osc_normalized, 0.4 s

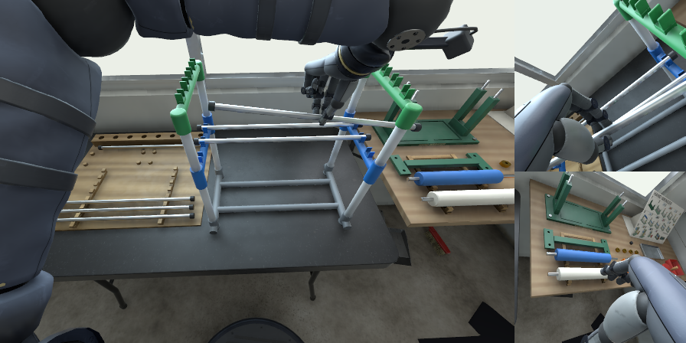R 381 -442 342, 0 0 -100, 88 -48 0, 96, tips 15 -12 123, 21 106 124, 4 106 125, -13 107 122, -28 104 102. L 505 -87 362, -1 13 -99, -99 -17 -1, 6, tips 15 -36 124, 24 -57 126, 7 -58 125, -10 -43 56, -22 -42 51. Base. Head 6 49. Camera 128 5 610, 66 7 -75, 10 -100 0

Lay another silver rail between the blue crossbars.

[0.000, 0.000, 0.000, 0.000, 0.000, 0.000, -1.00, 0.000, 0.000, 0.000, 0.000, 0.000, 0.000, 0.000, 0.000, 0.000, 0.000, 0.000, 0.000, 0.000, 0.000, 0.000, -0.032, 0.217, -0.306, -0.185, -0.024, 0.001, 1.00, 0.000, 0.000, 0.000, 0.000, 0.000, 0.000, 0.000, 0.000, 0.000, 0.000, 0.000, 0.000, 0.000, 0.000, 0.000, 0.000, 0.000, 0.000, 0.000, 0.000]
